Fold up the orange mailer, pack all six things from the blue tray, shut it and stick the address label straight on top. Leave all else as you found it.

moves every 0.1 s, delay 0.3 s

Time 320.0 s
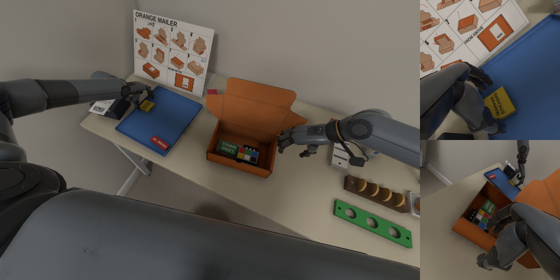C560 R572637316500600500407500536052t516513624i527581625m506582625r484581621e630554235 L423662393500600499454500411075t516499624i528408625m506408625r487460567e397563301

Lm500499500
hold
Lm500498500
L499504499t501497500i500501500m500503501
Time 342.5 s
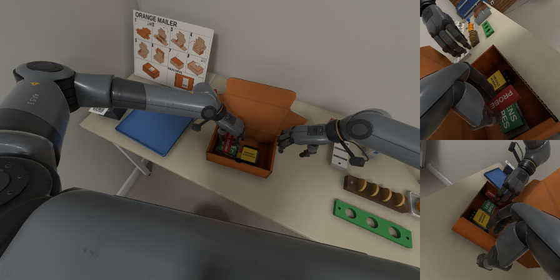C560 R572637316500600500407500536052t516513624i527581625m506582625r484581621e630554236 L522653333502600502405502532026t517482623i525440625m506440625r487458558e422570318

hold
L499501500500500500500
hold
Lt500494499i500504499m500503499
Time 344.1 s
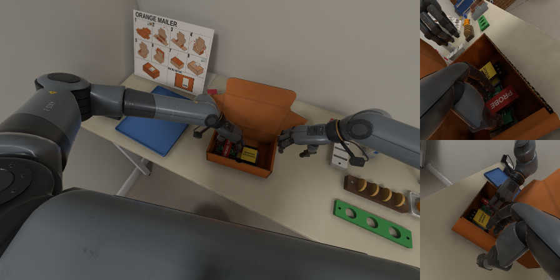C560 R572637316500600500407500536052t516513624i527581625m506582625r484581621e630554236 L522661334502600501405502532050t516491623i526423624m506425624r487460563e424573317

Lt500492500i500501500
L500496500
L500480499501500500500t501493500i500503500m500502500
L500462500502500499500t501492500i500505500m500504500r500500498
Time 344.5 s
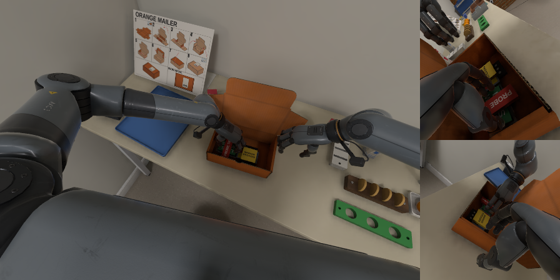C560 R572637316500600500407500536052t516513624i527581625m506582625r484581621e630554236 L522661334502600501405502532052t516491623i526422625m506423624r487460567e424573317

L499453500503500499500t501492499m500504499r500500497
L495454500503500499500t500498500i500499500m500499500r500500501e485473500
L480465501503502498500t499502500i500496500m500496500r500500502
L465476503504503496500
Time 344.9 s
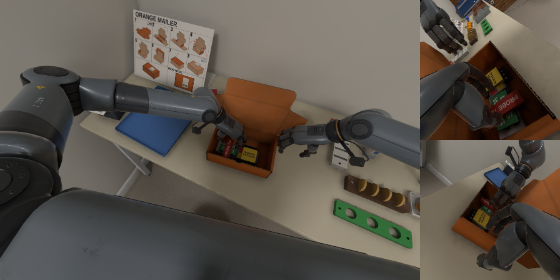C560 R572637316500600500407500536052t516513624i527581625m506581625r484581621e630554235 L521648334504600504405502532038t517481623i526427625m506427624r487460565e419567317

L457482505504503495500
L454483505504503495500
L454483505505504495500
L458485504505504495500
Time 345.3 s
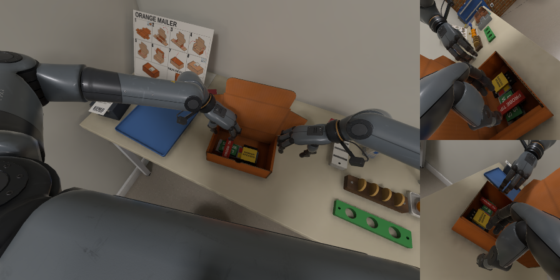C560 R572637316500600500407500536052t516513624i527581625m506582625r484581621e630554235 L509635335509599510406505535043t517483623i526423625m506423624r487460567e406557311

L475491502
L491497501
hold
L500501501500500500500
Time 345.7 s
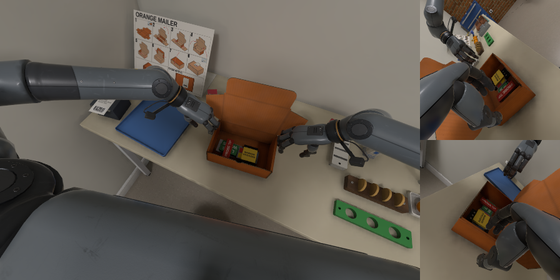C560 R572637316500600500407500536052t516513624i527581625m506582625r484581621e630554236 L493629337516597516409509539043t517483623i526423625m506423624r487460567e394550300

L500500500
hold
L500500500
hold
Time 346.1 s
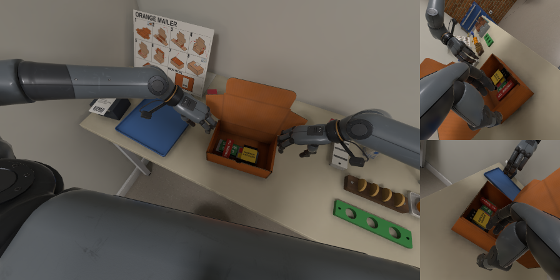C560 R572637316500600500407500536052t516513624i527581625m506581625r484581621e630554235 L493629337516597516409509540043t517483623i526423625m506423624r487460567e394550300

Lt500501501i500499501m500501500
Lt500507502i501492502m500510497
Lt500518501i502482501m500527479
Lt501522499i502480499m500528464
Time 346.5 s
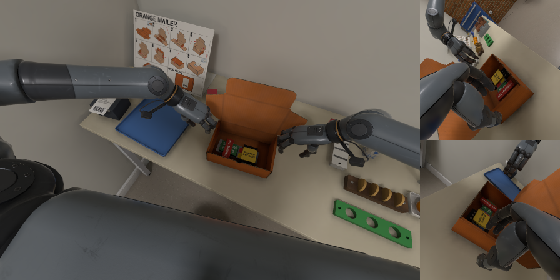C560 R572637316500600500407500536052t516513624i527581625m506582625r484581621e630554235 L493629337516597516409509540044t516483623i526423625m506423624r487460567e394550300

Lt501522497i502482497m500519460
Li501489498m500507477
Lt500507498m500503491
Lm500501494
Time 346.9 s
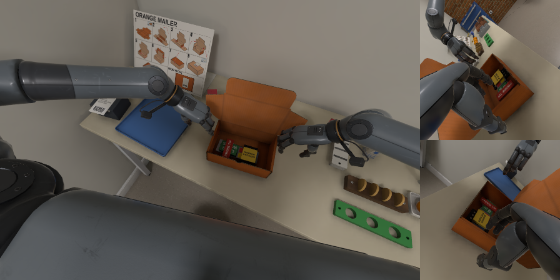C560 R572637316500600500407500536052t516513624i527581625m506582625r484581621e630554236 L493629337516597516409509540062t517506624i528401625m506454588r487460567e394550300

hold
Lm500500497
Rt500498500i500502500m500498499
Rt500492501i501509501m500484492r501492498
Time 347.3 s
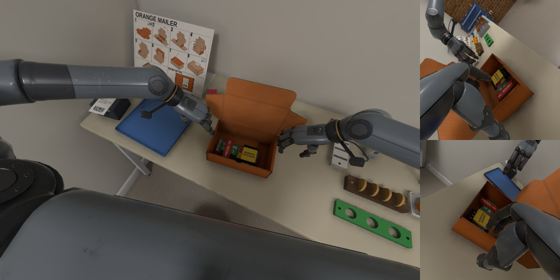C560 R572637316500600500407500536052t516513624i527581625m506582625r484581621e630554236 L493629337516597516409509540071t517513622i529395624m506456575r487460567e394550300

Rt500483501i501517501m500471478r502473486
Rt501480499i502517500m500469461r503461462
Rt501483497i502514497m500480462r502470456
Ri501507498m500492479r500488467
Rm500497493
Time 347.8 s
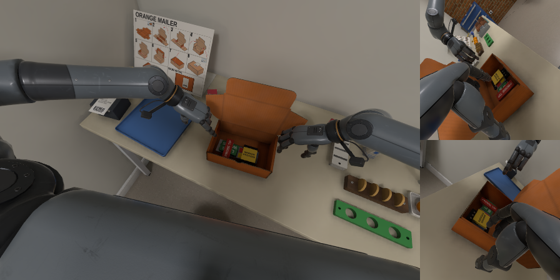C560 R572637316500600500407500536060t516500625i528596626m506557608r486561612e630554236 L493629337516597516409509540071t517513622i529395624m506456575r487460567e394550300

Rm500500495r500499494
Rr500501495
hold
Rr500501498
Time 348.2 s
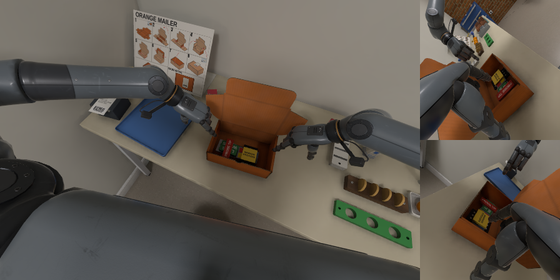C560 R572637316500600500407500536070t517487622i529605624m506543579r487540571e630554236 L493629337516597516409509540071t517513622i529395624m506456575r487460567e394550300

hold
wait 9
R503494503501496502500t500509502i500498501 L499495506499504499500t500491502i500502501
R506487506503491504500t499514502i499493501 L499490511498508498500t499486502i499507501
R507484508504490506500t500517501i499489501 L499489514497510497500t500483501i499511501e506502508
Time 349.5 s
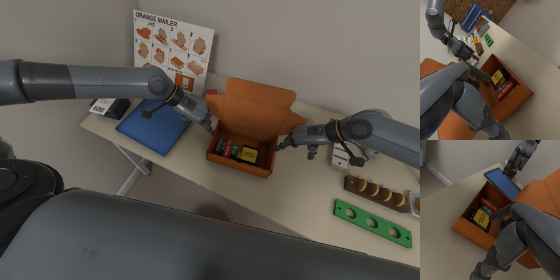C560 R572637316500600500407500536071t517487622i529605624m506544575r487541567e630554236 L493629337516597516409509540071t517513622i529395624m506456575r487460567e394550300

R506485508504490506500t500512500i499488500 L499489514497509496500t500487500i499512500e509504509
R507485508504489506500t500511500i499489500 L500488514497509496500t500489500i499511500e509506509
R507485507503489505500t500512500i499488500 L499489513497510497500t500488500i499511500e510506510
R506485507503490505500t500515500i499488500 L499489514497510497500t500485500i499512500
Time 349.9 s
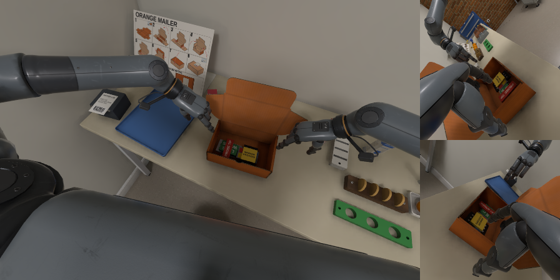C560 R574631318494600504403493525050t517503624i528595625m506544575r487541567e630553236 L493625341521597511414513549050t517497624i528405625m506456575r487460567e396551303

R506485508504490506500t500512500i499489500 L499488514497509496500t500487500i499511500
R507486508504490506500t500508500i499488500 L499488514497509496500i499512500
R507486507503490505500t500499500i500494500 L500489513498509497500t500499500
R506485507503490505500t500504499i499492499m500500499r500500499 L500489513498509497500t500497499i499507499m500500499r500500499
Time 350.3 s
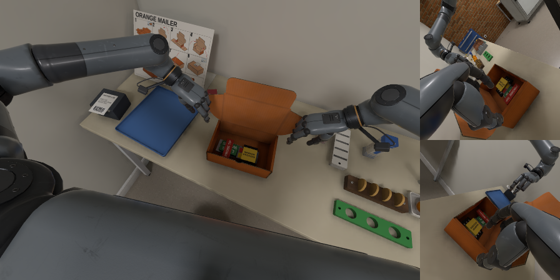C560 R577625322485598508402484508027t517518624i527580625m506544575r487541567e630555238 L493620347528596503423520560027t517481624i527420625m506456575r487460567e401554307

R507485507503490505500t500499500i500497500m500499500r500499500 L499489514497509497500t500501500i500502500m500499500r500501500
R507485508504489505500t500503500i500496500 L499489514497509497500t500499500i500503500m500499500r500501500
R506486508503490505500t500506499i499493499r500500499 L501490513498509497500t501490498i499512497m500500498r500500499
R505487508503490505500t501518496i498483495m500500497r500500497 L503492513498508497500t500499500i500502500m500501500r500499500
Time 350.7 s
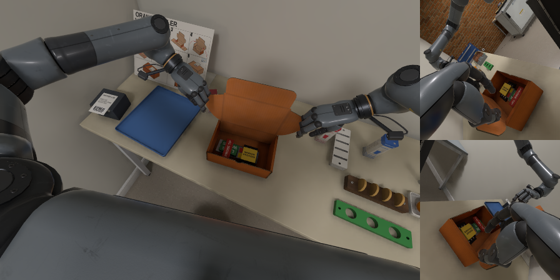C560 R579619325475596510403476492017t517523623i526569625m506544574r487540566e629558242 L492615352533594496433527569016t517476623i526431625m506456574r487460566e407557312

R504488509503491505500t500501500i500498500m500501500r500500501 L505494511498506498500t500495499i500505499r500499500
R501491511502493504500i501507502r500500502 L509495509499504499500t499504501i500495501r500500501
R496493513502495503500m500500502 L512497508499503499500i500496501
R492496515 L514499507
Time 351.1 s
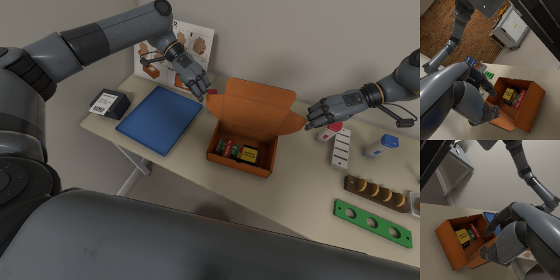C560 R582612328466593511408469476000t517534622i524557622m506543573r487540565e627561247 L493611358536592488443532576009t517472623i525437624m506456574r487460566e415559317

R490499517 L516500506e516498508
R488501517 L517500506
R488500516500500500500e493502517 L517500506
R493500510 L510501503
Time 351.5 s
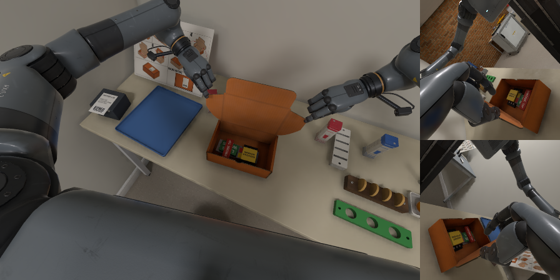C560 R579610334462592511411467470013t517526623i525567625m506544575r487540567e625564254 L499610361537592485447534577013t517474623i525433625m506457574r487460567e422559320

R498500504
hold
L500499499
hold
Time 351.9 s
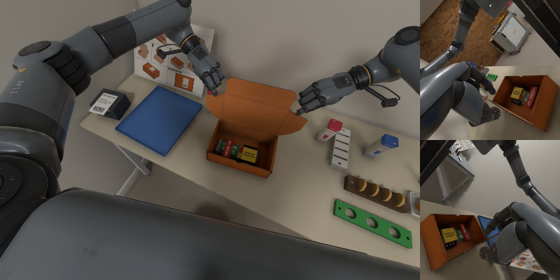C560 R576610340462592510411466470013t517526623i525567625m506544575r487540567e623565259 L504611363537592485446534577013t517474623i525433625m506457574r487460567e426559322

hold
Le500505499
Le499512497
Le501520496
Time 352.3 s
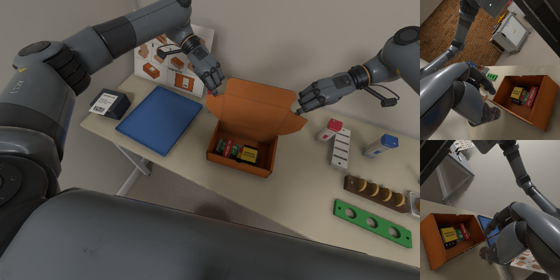C560 R576610340462592511411467470013t517526623i525567625m506544575r487540567e623565259 L504610363537592485446534577013t517474623i525433625m506457574r487460567e426559322

Le502523495
Le504522495
Le505521495
Re499506500 Le505515496
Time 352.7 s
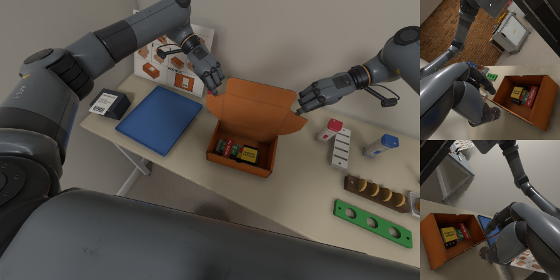C560 R576610340462592511411467470013t517526623i525567625m506544575r487540567e623565259 L504610363537592485446534577013t517474623i525433625m506457574r487460567e426567320

Re496517499
Re494523498
Re492525499
Re490526500
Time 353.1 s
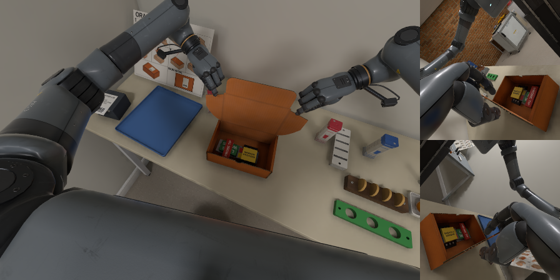C560 R576610340462592511411467470013t517526623i525567625m506544575r487540567e622568259 L504611363537592485446534577013t517475623i525433625m506457574r487460567e428573319

R500502500e489524501 L500501500
R499510499499499499500e491517503 L500510500500501502500
R499519499497499499500e494510503 L500519500499501503500
R499525500497501499500 L501524500498499502500
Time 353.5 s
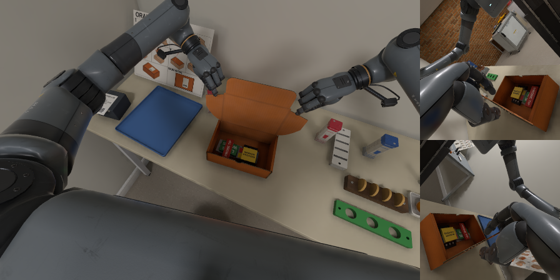C560 R576610340462592511411466470013t517526623i525567625m506544575r487540567e618578259 L504611363537592485446534577013t517475623i525433625m506457574r487460567e428573319

R500523500498504500500 L501523500498496500500
R499514498499510502500 L500514498498491499500
R498504497500515503500 L499504496498485499500
R498498496500517502500 L498498495498482498500
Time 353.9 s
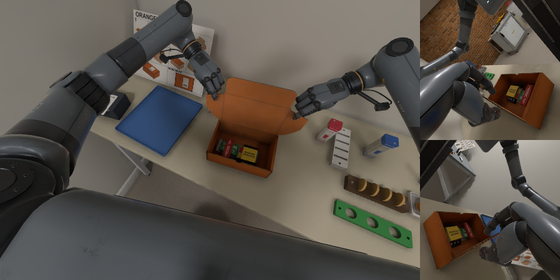C560 R575618340463593508410466472013t517526623i525567625m506544575r487540567e616582258 L504618363534592484445534576013t517475623i525433625m506457574r487460567e430576318

R498498495500518502500 L498499495498482498500
R499499496499518503500 L499499496498482498500
R499500497498518504500 L500500497497482498500e475502484
R498500497498518503500 L500500496496482499500t501499500
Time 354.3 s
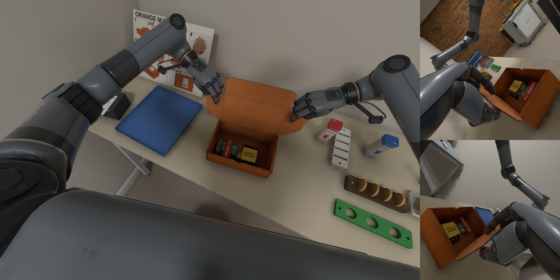C560 R575620339463591515407463492013t517526623i525567625m506544575r487540567e619584248 L504620362539591489430537561014t516475624i525433625m506457574r487460567e420579313

R497500496498518503500 L500500495496482499500
R496500496497517503500e506495476 L500500494496483500500
R496500495495517503500 L500500494495483501500
R496501496494517503500 L500500494494483501500
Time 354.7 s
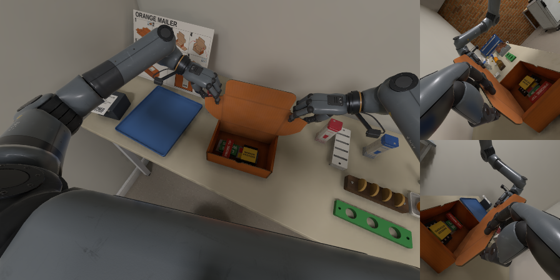C560 R574620338464591522410460518013t516526623i525567625m506544575r487540567e621585237 L504621360542591495417540539014t516475624i525433625m506457574r487460567e410580306

R496501496494517503500 L501500494493483501500t502497500
R495500495495518503500 L501500493493482501500
R494501495495518503500 L502500493494482500500
R494501496495517504500t503502501 L502501493495483500500e485487491
